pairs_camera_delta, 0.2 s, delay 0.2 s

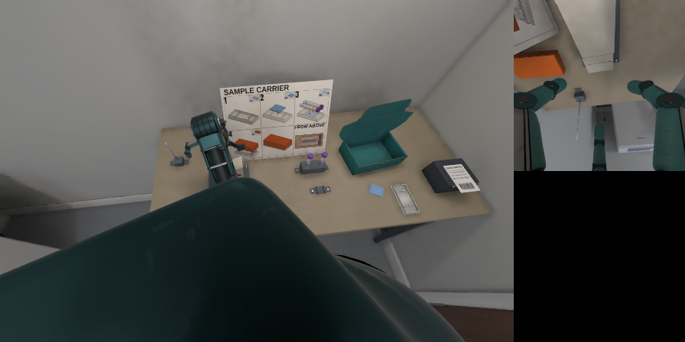R -180 -42 733, -40 47 79, -49 61 -62, 102, tips 0 -64 152, 49 28 152, -50 29 153. Base. Head 64 60. Camera 1538, 0 -50 -87

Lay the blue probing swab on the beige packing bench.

position x=-35 y=-7 z=-5 rotation rx=-3.7 ry=-5.9 rz=+16.6 grip=-32 thumb thumb_x=+0 thumb_y=+14 thumb_z=+0 index index_x=-16 index_y=-9 index_z=-9 middle middle_x=+16 middle_y=-9 middle_z=-8 | base forward=+0 left=+0 turn_left=+0.0
